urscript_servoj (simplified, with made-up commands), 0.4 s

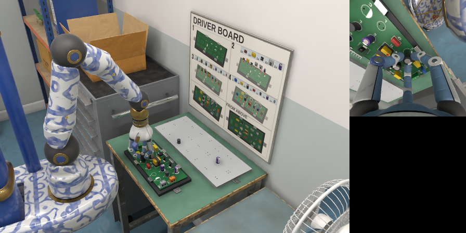R joints 11 8 25 137 -5 36 -102, 348 65 53, 0 1 -100, -49 87 1, 18, tips 0 -18 146, 14 8 147, -15 8 147. Torso joints 468. Base. Camera 92 -901 879, 32 77 -55, 92 -38 -1
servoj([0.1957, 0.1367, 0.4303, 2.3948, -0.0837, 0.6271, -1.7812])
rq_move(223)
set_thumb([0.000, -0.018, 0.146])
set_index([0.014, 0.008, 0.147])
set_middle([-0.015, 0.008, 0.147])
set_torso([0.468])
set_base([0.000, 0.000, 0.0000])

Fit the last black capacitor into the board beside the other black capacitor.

servoj([0.1845, 0.1576, 0.4248, 2.4025, -0.1008, 0.6009, -1.7456])
rq_move(249)
set_thumb([0.000, -0.015, 0.145])
set_index([0.009, 0.006, 0.145])
set_middle([-0.010, 0.006, 0.145])
